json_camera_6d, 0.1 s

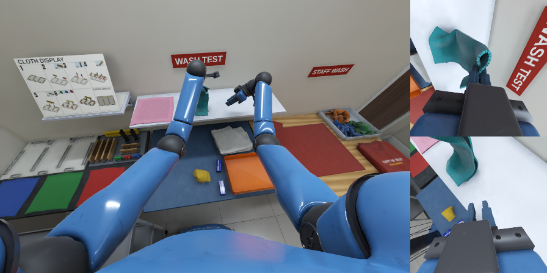R 143 -204 813, -58 27 77, 41 -72 56, 19. L -36 -276 760, -1 -7 100, -1 -100 -7, 7. Base. Head -6 52. Camera 1761, 0 -62 -79
{"right": {"position": [0.143, -0.204, 0.813], "rotation": [-0.701, -0.642, -0.310, 0.408, -0.718, 0.564], "gripper": 0.019}, "left": {"position": [-0.036, -0.276, 0.760], "rotation": [-1.000, 0.011, -0.011, -0.010, -0.998, -0.070], "gripper": 0.007}, "base": [0.000, 0.000, 0.000], "head": [-0.106, 0.906]}

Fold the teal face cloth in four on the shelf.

{"right": {"position": [0.143, -0.204, 0.813], "rotation": [-0.701, -0.642, -0.310, 0.408, -0.718, 0.564], "gripper": 0.019}, "left": {"position": [-0.037, -0.279, 0.775], "rotation": [-1.000, 0.011, -0.010, -0.010, -0.998, -0.069], "gripper": 0.000}, "base": [0.000, 0.000, 0.000], "head": [-0.105, 0.908]}
